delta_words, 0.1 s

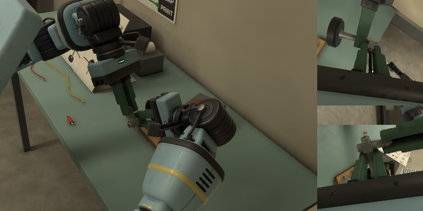R -1 519 675, -65 47 60, -34 -88 31, 12. L -29 488 672, 36 88 -33, -62 -4 -79, 12. Base. Camera 779, 4 58 82, 100 -8 0

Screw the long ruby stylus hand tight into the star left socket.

R right 0 tipaway 0 close 12 L right 1 tipaway 1 cw 3 tipright 1 close 3 B500500500
